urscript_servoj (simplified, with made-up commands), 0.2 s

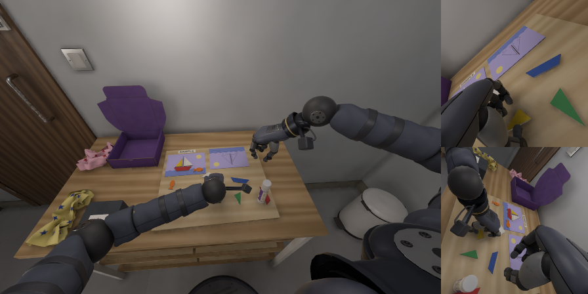R joints 59 82 -57 125 94 -57 -10, 429 -271 222, 0 0 -100, 64 77 0, 8, tips 15 30 125, 15 64 125, 7 44 74, -10 41 66, -22 39 60. L joints 51 3 -86 92 16 -80 72, 459 -130 19, 0 0 -100, -96 29 0, 23, tips 16 -20 107, 16 -73 107, 6 -43 74, -10 -41 65, -21 -39 59. Torso joints 699. Base. Camera 127 -27 633, 67 -22 -71, -32 -95 0
right: servoj([1.0314, 1.4340, -1.0026, 2.1789, 1.6387, -1.0004, -0.1759])
right: rq_move(233)
right: set_thumb([0.015, 0.030, 0.125])
right: set_index([0.015, 0.064, 0.125])
right: set_middle([0.007, 0.044, 0.074])
right: set_ring([-0.010, 0.041, 0.066])
right: set_little([-0.022, 0.039, 0.060])
left: servoj([0.8931, 0.0608, -1.4972, 1.6088, 0.2857, -1.3887, 1.2537])
left: rq_move(193)
left: set_thumb([0.016, -0.020, 0.107])
left: set_index([0.016, -0.073, 0.107])
left: set_middle([0.006, -0.043, 0.074])
left: set_ring([-0.010, -0.041, 0.065])
left: set_little([-0.021, -0.039, 0.059])
set_torso([0.699])
set_base([0.000, 0.000, 0.0000])

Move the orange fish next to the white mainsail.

right: servoj([1.0321, 1.4316, -1.0026, 2.1794, 1.6360, -1.0020, -0.1728])
right: set_middle([0.006, 0.044, 0.075])
right: set_little([-0.021, 0.039, 0.060])
left: servoj([0.9568, 0.1830, -1.4904, 1.6760, 0.4201, -1.2310, 1.0460])
left: rq_move(192)
left: set_middle([0.006, -0.043, 0.073])
left: set_ring([-0.010, -0.040, 0.066])
set_base([0.000, 0.000, 0.0003])
